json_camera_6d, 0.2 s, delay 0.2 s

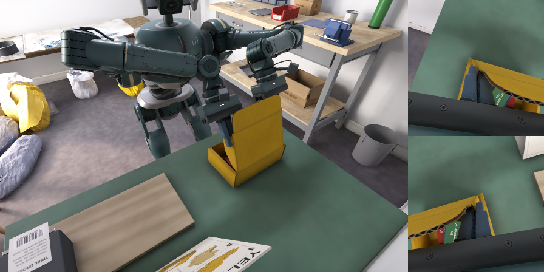R 74 16 618, 32 93 19, -86 37 -34, 3. L 233 -58 695, 34 92 21, -79 39 -48, 2. Base. Camera 580, -1 -74 -67
{"right": {"position": [0.074, 0.016, 0.618], "rotation": [0.387, 0.051, -0.920, -0.864, 0.367, -0.343], "gripper": 0.003}, "left": {"position": [0.233, -0.058, 0.695], "rotation": [0.518, 0.001, -0.855, -0.786, 0.394, -0.476], "gripper": 0.002}, "base": [0.000, 0.000, 0.000]}

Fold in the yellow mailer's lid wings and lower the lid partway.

{"right": {"position": [0.063, 0.013, 0.645], "rotation": [0.279, -0.216, -0.936, -0.852, 0.394, -0.345], "gripper": 0.005}, "left": {"position": [0.217, -0.057, 0.721], "rotation": [0.402, -0.258, -0.878, -0.797, 0.372, -0.475], "gripper": 0.000}, "base": [0.000, 0.000, 0.001]}
